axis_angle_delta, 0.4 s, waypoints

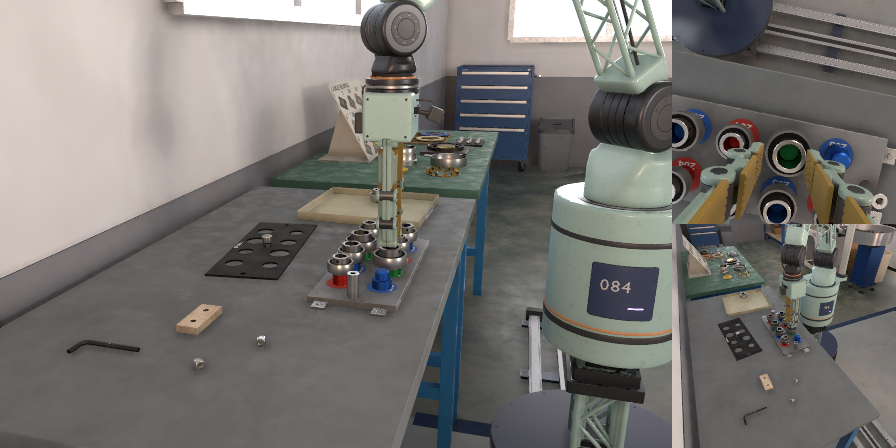R 402 -427 895, 0 0 -100, 100 9 0, 49. Base. Camera 1432 -188 1218, -91 -30 -29, -31 95 -1

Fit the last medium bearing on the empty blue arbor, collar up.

position: -13.6 -3.9 3.2; rotation: 1.00 -0.02 0.03 0.1
base: 0.0 0.0 0.0
